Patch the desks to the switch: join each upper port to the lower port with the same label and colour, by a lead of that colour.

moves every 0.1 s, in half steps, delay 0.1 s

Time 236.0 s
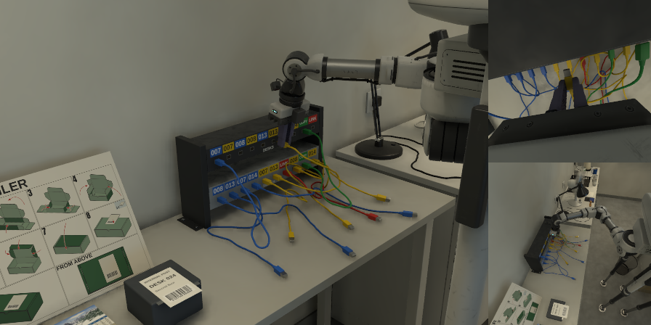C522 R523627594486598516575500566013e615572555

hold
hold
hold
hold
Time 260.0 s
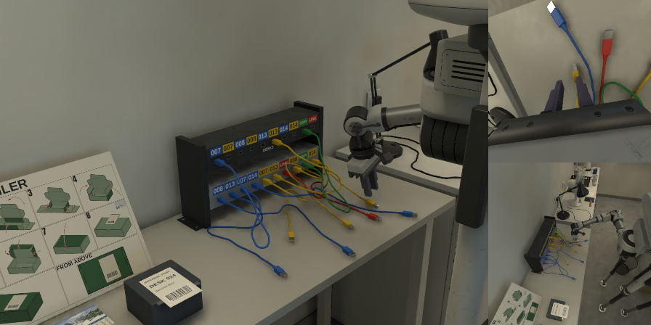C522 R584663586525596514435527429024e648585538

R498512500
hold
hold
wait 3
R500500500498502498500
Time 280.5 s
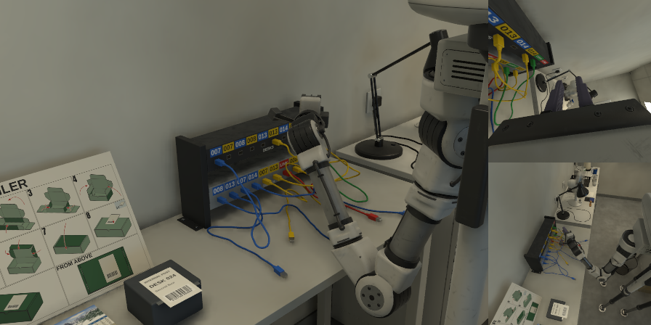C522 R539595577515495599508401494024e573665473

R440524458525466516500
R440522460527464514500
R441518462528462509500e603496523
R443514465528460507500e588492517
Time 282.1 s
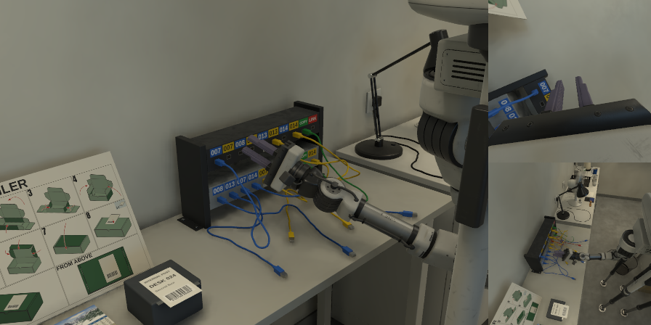C522 R496606545415460535540409492024e626657491

R496514456494454479500e537466548
R504518453497454480500e523480525
R510528452499456480500e516488511
R519544458500458478500e521482515
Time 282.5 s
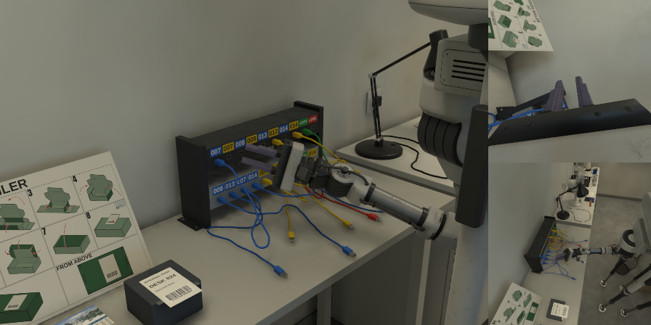C522 R496610535403475505525403506024e632651498

R527562469503462471500e529472525
R534566488504470465500
R539560503505478459500
R537548514504486453500
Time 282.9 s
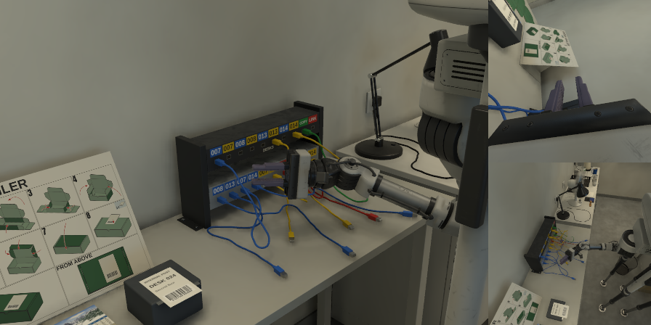C522 R502623530402498480500400508024e641642507

R529536517504492451500
R521526517504496451500e526390591
R517520517504498451500e509386588
R515514516504498451500
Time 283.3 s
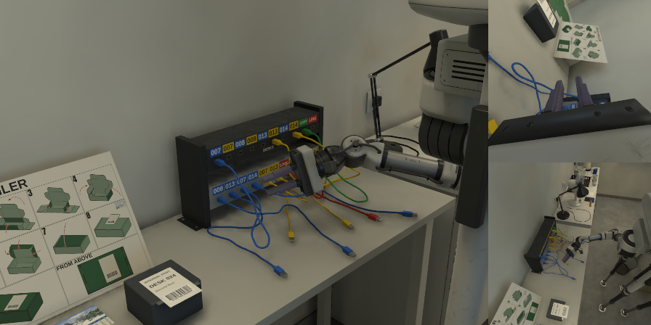C522 R508631533409534474464407505024e647618526

R515510516504498453500
R517510515504500451500
R521510517504502451500
R523510516504502451500
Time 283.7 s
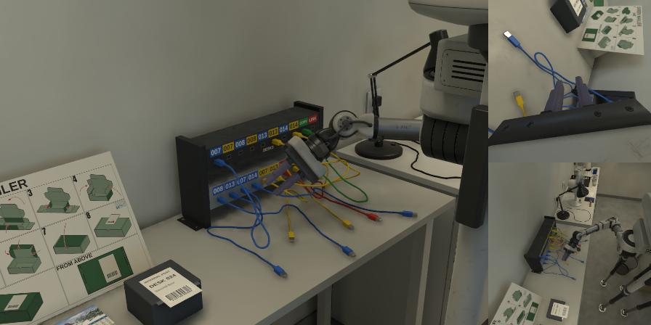C522 R512634536428565475432426502024e642593541

R525510514502502451500
R525510514502502451500
R525510514502502451500
R525510514501502449500
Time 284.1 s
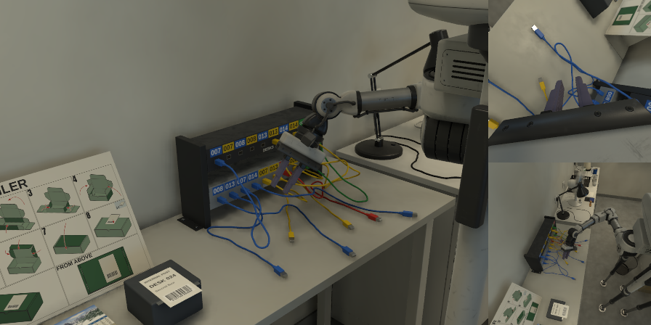C522 R517636540456587477410456502024e630574550

R527508514501500449500
R522506512502500455500
R516506509503500461500
R514524508501502471500
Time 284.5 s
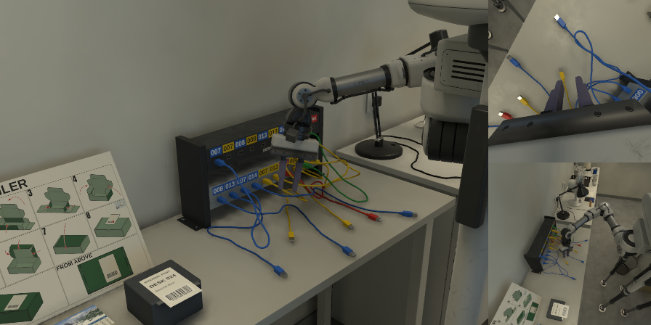C522 R522638542489597479401489502024e615562554

R509546507502500486500
R507570505e489538508
R505586503
R502580500500500500500
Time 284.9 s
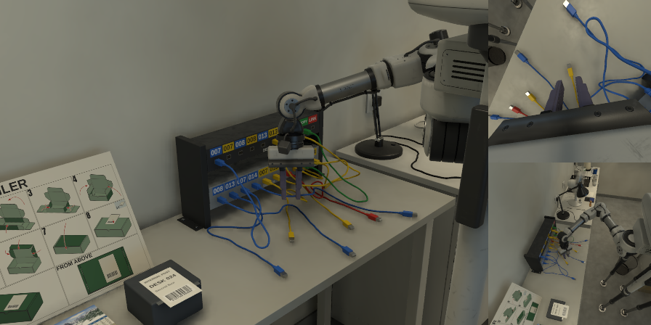C522 R524649544499598479400500502024e611568556

R500560498
R500542500
R500532500
R500522500
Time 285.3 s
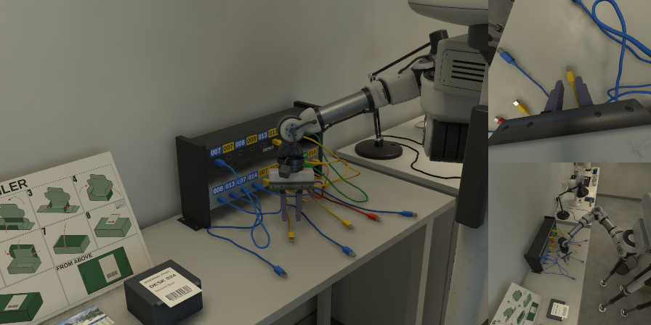C522 R524662543499598479400500502024e609573557

R500516500
R500508500
hold
hold
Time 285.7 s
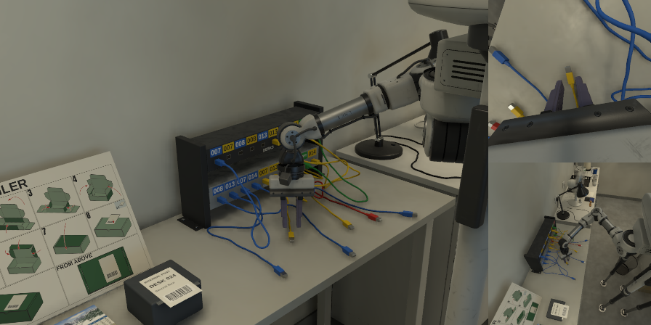C522 R524665543499598479400499502024e609575557

R500500500
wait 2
R500506500
R498512498
R498518498
R500524498500498500500
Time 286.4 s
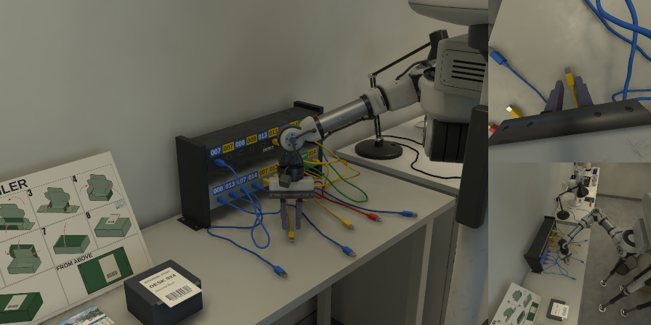C522 R524667543499598479400500502024e608576557

R500524500
R500520500
R500514500
R500508500
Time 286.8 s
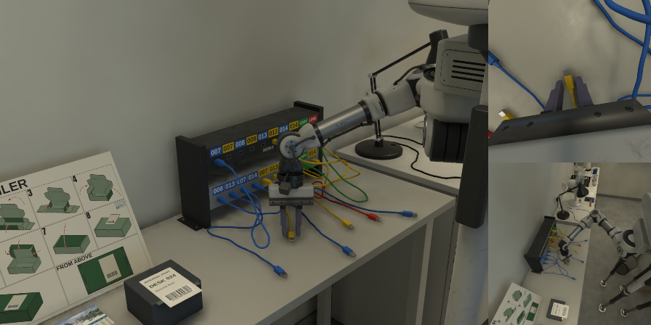C522 R524671543499598479400499502024e607578557

R500504500
hold
hold
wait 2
R500500500500500498476
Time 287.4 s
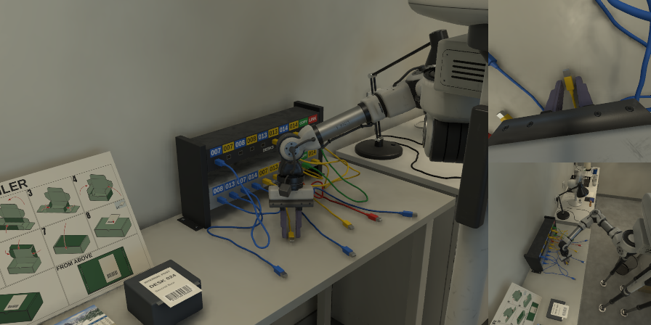C522 R524672543499598479400499502024e607579557

hold
R500500500500500500500
hold
hold
